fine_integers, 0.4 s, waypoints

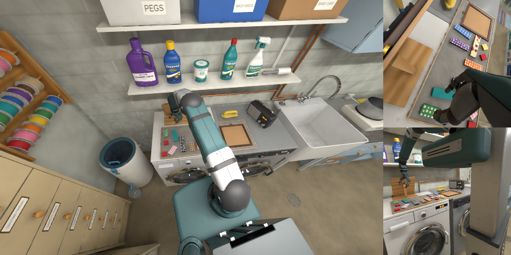R 706 102 172, 30 52 -80, -39 -69 -60, 29, tips 15 16 124, 15 78 126, 7 44 74. Base. Camera 12 152 958, 58 -17 -79, -28 -96 0
70589,10213,17223,-24224,6423,-2231,2937,1522,1644,12419,1532,7781,12553,657,4380,7395,0,0,0

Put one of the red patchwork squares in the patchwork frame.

63281,13876,15582,-24484,799,-2349,2925,1515,1664,12420,1529,7756,12551,658,4382,7407,0,0,-6
